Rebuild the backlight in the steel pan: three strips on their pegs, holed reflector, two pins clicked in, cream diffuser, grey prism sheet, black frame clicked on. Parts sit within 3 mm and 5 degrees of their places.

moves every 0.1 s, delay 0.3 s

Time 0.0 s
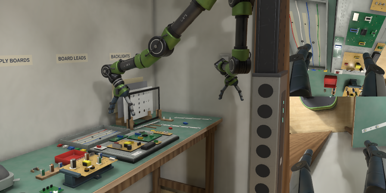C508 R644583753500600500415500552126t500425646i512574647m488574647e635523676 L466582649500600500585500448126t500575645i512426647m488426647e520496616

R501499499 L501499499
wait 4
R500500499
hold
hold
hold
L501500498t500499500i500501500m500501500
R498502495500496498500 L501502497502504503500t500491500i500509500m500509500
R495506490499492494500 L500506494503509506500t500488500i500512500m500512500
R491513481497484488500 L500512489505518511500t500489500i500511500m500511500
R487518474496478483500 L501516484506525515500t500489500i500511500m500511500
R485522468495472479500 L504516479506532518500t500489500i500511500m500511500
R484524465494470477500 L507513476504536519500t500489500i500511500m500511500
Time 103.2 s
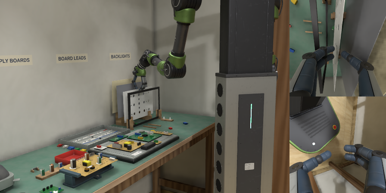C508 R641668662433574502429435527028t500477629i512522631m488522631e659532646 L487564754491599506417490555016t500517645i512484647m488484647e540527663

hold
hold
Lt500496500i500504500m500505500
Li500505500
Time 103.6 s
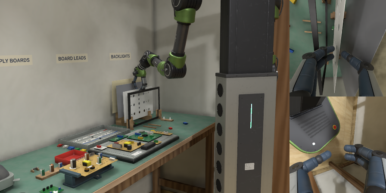C508 R641668661433574502429435527028t500477629i512522631m488522631e659532646 L487564754491599506417489555016t500517645i512484647m488484647e540527663

Lt500496500i500505500m500506500
Lt500496500i500505500m500506500
Lt500496500i500505500m500506500
Lt500496500i500505500m500506500
Lt500496500i500505500
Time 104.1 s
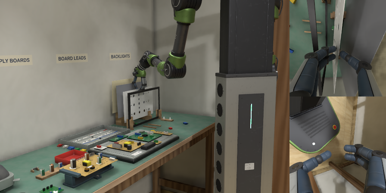C508 R641668662433574502429435527028t500477629i512522631m488522631e659532646 L487565754491599506417489555006t500512645i512489647m488490647e540527663

Lt500499500i500501500m500502499
Lt500489495i500508496m500510495
Lt500479487i500516491m500518490
Lt500472481i500522487m500524486
hold
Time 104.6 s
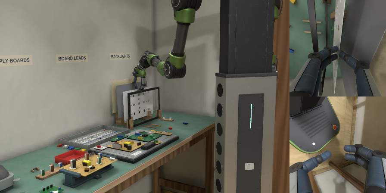C508 R641668661433574502429435527028t500477629i512522631m488522631e659532646 L487565754491599505417490555000t500507644i512495646m488495646e540527663

Lt500474483
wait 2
L500495499499500498500
L500490499497500496500
L499480500494500492500
L499471500492500489500
L500458500493500489500
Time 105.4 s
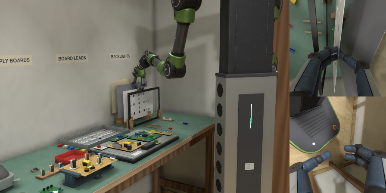C508 R641668661433574502429435527028t500477629i512522631m488522631e659532646 L487564754493600504417492555000t500507644i512495646m488495646e540526664

L501448499494500490500
L502439498
L504434497498500497500
L506430495500500500500
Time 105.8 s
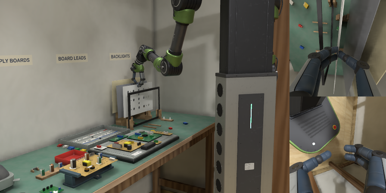C508 R641668662433574502429435527028t500477629i512522631m488522631e659532646 L487553754504600497417505555000t500506643i512495646m488495646e535522672

L509428494501500502500
L513429491502500504500t500476485i500522488
L517432488503500504500
L525439482504501505500
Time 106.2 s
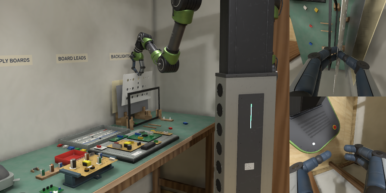C508 R641668661433574502429435527028t500477629i512522631m488522631e659532646 L488532753506600496417507555000t500506643i512495646m488495646e532518678

L531446475506501505500
L528449468510501505500
L521449464515502504500
L508446462522502500500
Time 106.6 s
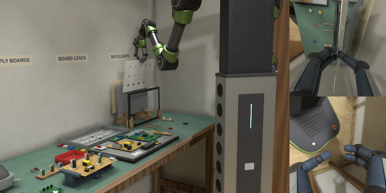C508 R641668662433574502429435527028t500477629i512522631m488522631e659532646 L495512749501600501417500556000t500506643i512494646m488495646e533517682

L497446463527503496500
L492452463529502490500
L493461463529500484500
L496477463525497477500
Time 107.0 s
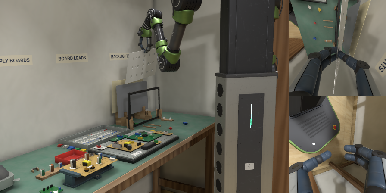C508 R641668661433574502429435527028t500477629i512522631m488522631e659532646 L499495739499598521418487556000t500506643i512494646m488495646e532518679

L499491463520495471500
L499506462515493468500
L497517459510490466500
L493527454506486467500
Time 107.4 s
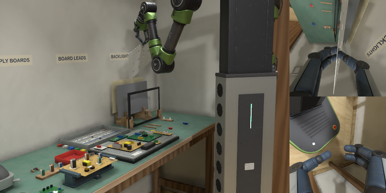C508 R641668661433574502429435527028t500477629i512522631m488522631e659532646 L497486728518586548414489550000t500506643i512494646m488495646e523520669

L489533448504483468500m500524486
L486537443502479472500
L484538439501476475500
L482538437499473479500
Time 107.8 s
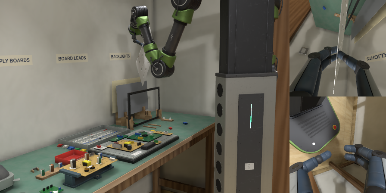C508 R641668661433574502429435527028t500477629i512522631m488522631e659532646 L496493715538570560409517539000t500506643i512494646m488495646e525526652

L481538436499471482500
L480537435499469484500
L480536435499467485500
L480537434499465485500
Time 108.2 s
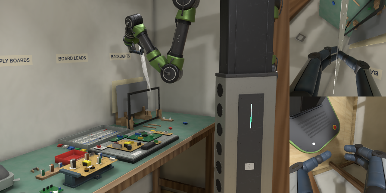C508 R641668661433574502429435527028t500477629i512522631m488522631e659532646 L490505696537560571409540513000t500506643i512494646m488495646e538531639

L480538434500464484500
L479541435501463484500
L479543437503462484500
L478548440505461483500
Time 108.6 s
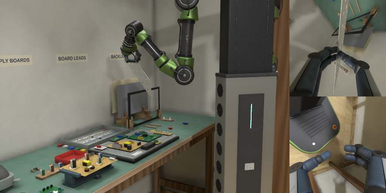C508 R641668661433574502429435527028t500477629i512522631m488522631e659532646 L483516676518555582419555481000t500506643i512494646m488495646e552532634

L477552445507460483500t500477486i500522487
L474556452510460483500
L472560460511461484500
L469564469514461485500
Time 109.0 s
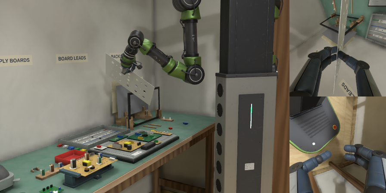C508 R641668661433574502429435527028t500477629i512522631m488522631e659532646 L475530657492549587444570456000t500506643i512495646m488495646e562531637

L466567478515462487500
L465569488516463488500
L464569497517465490500
L465568506518466491500
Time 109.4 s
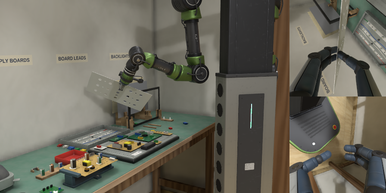C508 R641668661433574502429435527028t500477629i512522631m488522631e659532646 L465549646463539584478584451000t500506643i512495646m488495646e567531641

L467567512518467492500
L471565517518468492500
L475562519517471493500
L482551517514476494500
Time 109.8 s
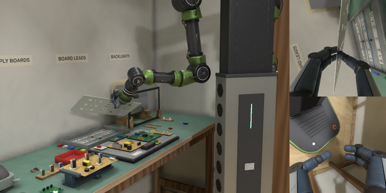C508 R641668661433574502429435527028t500477629i512522631m488522631e659532646 L453570646437529573503594466000t500506643i512495646m488495646e569530640

L488539514510482496500i500523487m500525485
L493523509506489498500
hold
hold
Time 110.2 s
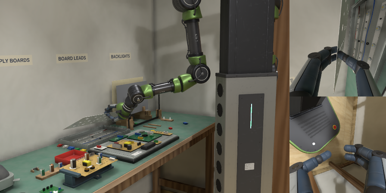C508 R641668661433574502429435527028t500477629i512522631m488522631e659532646 L446587651421523557517597485000t500506643i512495646m488495646e568531637

hold
hold
hold
L500506501
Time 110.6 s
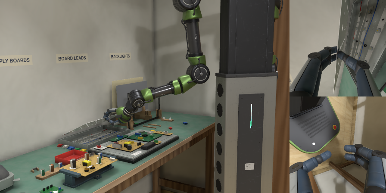C508 R641668661433574502429435527028t500477629i512522631m488522631e659532646 L445590652418522553518598488000t500506643i512495646m488495646e568531637

L499512502499499500500
L499520503
L498524503
L498523502
L498518502
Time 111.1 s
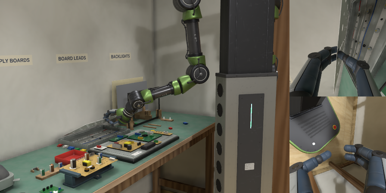C508 R641668661433574502429435527028t500477629i512522631m488522631e659532646 L445593653418522553518598487000t500506643i512495646m488495646e566531636

L498513501
L499509501t500478487
hold
hold
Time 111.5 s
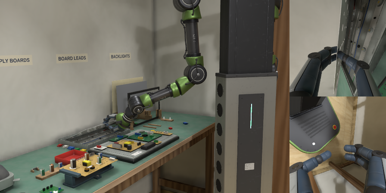C508 R641668661433574502429435527028t500477629i512522631m488522631e659532646 L444600653418522552518598487000t500506643i512495646m488495646e563531636

hold
hold
Lt500483491i500518490m500520489
Lt500494497i500506497m500507497
Lt500501500i500499500m500499500
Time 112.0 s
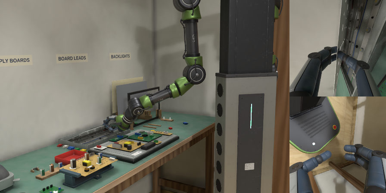C508 R641668661433574502429435527028t500477629i512522631m488522631e659532646 L444601654418522552518597487000t500507644i512494646m488495646e562531636

Lt500502500i500498500m500498500
Lt500503500i500497500m500497500
Lt500503500i500496500m500496500
Lt500510501i500491500m500490500
Li500491500
Lt500508501
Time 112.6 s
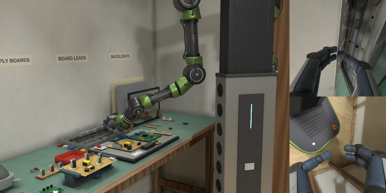C508 R641668661433574502429435527028t500477629i512522631m488522631e659532646 L444601654418522552518597487002t500510644i512491646m488491646e562531636

hold
L500499500499500500500
L500497500497500496500m500499500
L500495500494500491500
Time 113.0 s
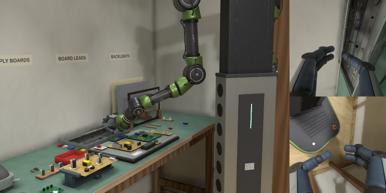C508 R641668661433574502429435527028t500477629i512522631m488522631e659532646 L444601654418522552518597487020t500520645i512483646m488483647e562531636

L500492500491500484500
L500491499489500480500
L501496498487500477500
L502504497485500476500
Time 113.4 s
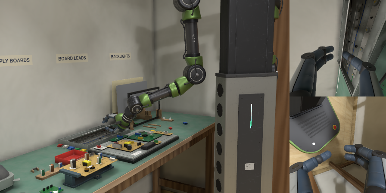C508 R641668661433574502429435527028t500477629i512522631m488522631e659532646 L444600654421534551528594481022t500521645i512482646m488482647e563531635

L502511497485500477500
L502516497485500478500
L501518498486500479500
L501518499487500480500
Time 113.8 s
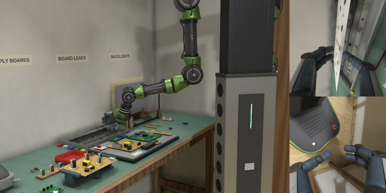C508 R641668661433574502429435527028t500477629i512522631m488522631e659532646 L445601653431557545548582469022t500521645i512482646m488482647e558532634

L502515499489500483500
L503511498491500486500
L505507497
L506503496
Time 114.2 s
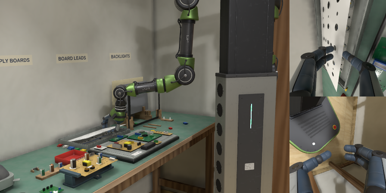C508 R641668661433574502429435527028t500477629i512522631m488522631e659532646 L445607653446576535564565459022t500521645i512482646m488482647e548532635

L507501496
L507500496
L507500496t500499500
L506499496
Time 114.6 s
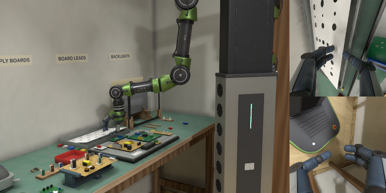C508 R641668661433574502429435527028t500477629i512522631m488522631e659532646 L447609652452582532569558456022t500521645i512482646m488482647e545532635

L506499496
L505499497
hold
hold
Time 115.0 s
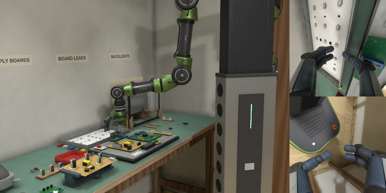C508 R641668661433574502429435527028t500477629i512522631m488522631e659532646 L449609650452582532569558456021t500520645i512482646m488482647e547532635

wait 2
L501495499t500499500i500501500m500502500
L502491499499501500500t500489496i500508498m500509497
L507486503498505501500t500498500i500501500m500503500
L513484510497511502500t500488496i500510497m500510497
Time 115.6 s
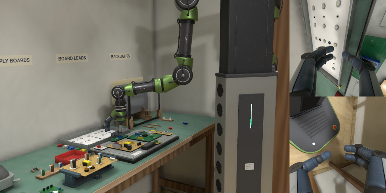C508 R641668661433574502429435527028t500477629i512522631m488522631e659532646 L449609650452582532569558456021t500520645i512482646m488482647e548532635

L523488523495521504500t500503502i500498501m500497501
L531493535493530506500
L537498543491537508500i500495502
L540500548490541509500m500497501
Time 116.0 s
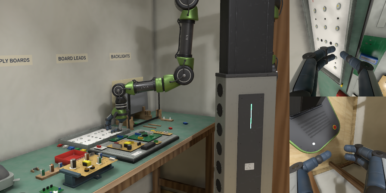C508 R641668661433574502429435527028t500477629i512522631m488522631e659532646 L453605653454582534563557448005t500511643i512489645m488490645e552532635

L541501550490543509500
L541501551490543509500
L542502551490544509500
L541502551490544509500
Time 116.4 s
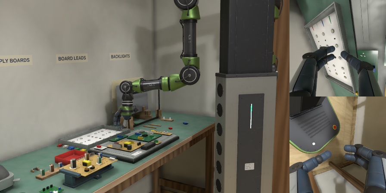C508 R641668661433574502429435527028t500477629i512522631m488522631e659532646 L463605665461582542535555424015t500516645i512484646m488484646e560532632

L542502551490544509500
L541502552490544509500
L542502552490544509500
L542502552490544509500
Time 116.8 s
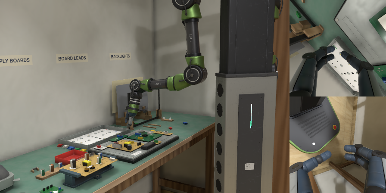C508 R641668661433574502429435527028t500477629i512522631m488522631e659532646 L476605682475584547491546412015t500516645i512484646m488484646e564531627

L542502552491544508500
L541502552491543508500
L541502553490543508500
L541501553490544509500
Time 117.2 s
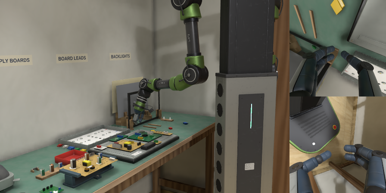C508 R641668661433574502429435527028t500477629i512522631m488522631e659532646 L489606698489588546446533423015t500516645i512484646m488484646e561531625

L542501553490544509500
L542501553490544509500
L543501553490543508500
L543502553490543508500
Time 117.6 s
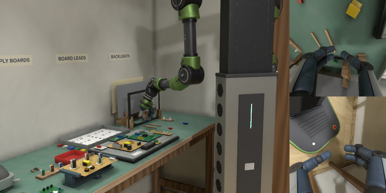C508 R641668661433574502429435527028t500477629i512522631m488522631e659532646 L502607715501593538414520454015t500516645i512484646m488484646e556532629

L543502553490544508500
L543502553490544509500
L543501553490544509500
L543501553491543508500
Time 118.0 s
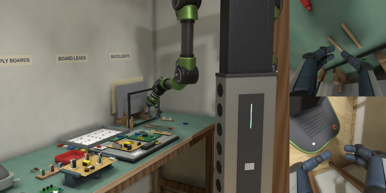C508 R641668661433574502429435527028t500477629i512522631m488522631e659532646 L516608732507597525400508497015t500516645i512484646m488484646e551532639

L542501552491543508500
L540501549491541508500
L533500540492534507500
L525499530494525505500
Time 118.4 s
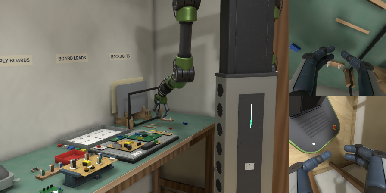C508 R641668662433574502429435527028t500477629i512522631m488522631e659532646 L529609748506599510410501543015t500516645i512484646m488484646e551530654

L515499517497515502500
L508499508
hold
hold
